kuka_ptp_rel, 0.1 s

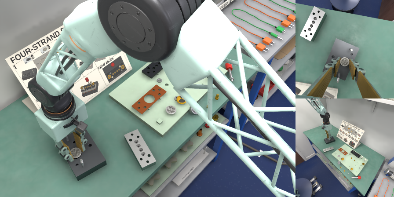R joints -11 50 96 0 34 8, 842 152 59, 0 0 -100, -4 100 0, 38. Torso joints 148. Camera 294 377 1041, 42 -44 -79, -72 -69 0

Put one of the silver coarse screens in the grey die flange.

GRIP(0.0)
